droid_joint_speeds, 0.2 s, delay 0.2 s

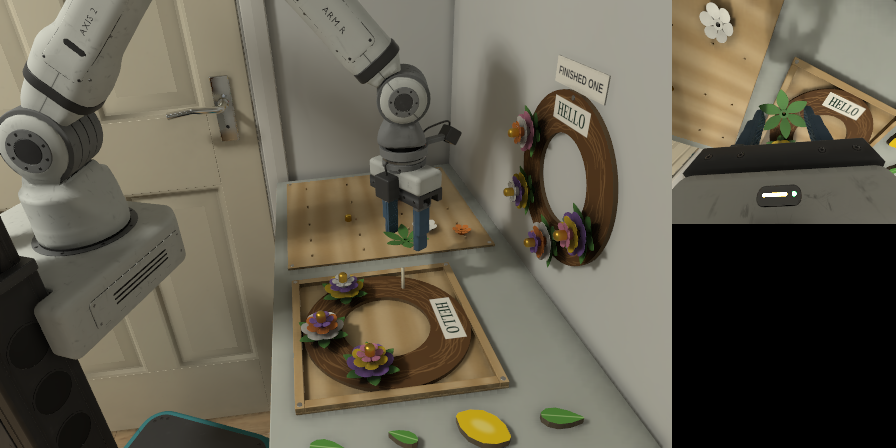R joints 75 36 106 0 38 -39, 199 -508 81, 1 -1 -100, -58 -81 0, 56. Torso joints 526. Base. Camera -473 -663 499, 81 33 -50, 33 -94 -8

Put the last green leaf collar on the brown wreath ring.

[0.02, 0.00, 0.01, 0.00, -0.01, -0.02, 0.50, 0.000, 0.000, 0.000, 0.00]
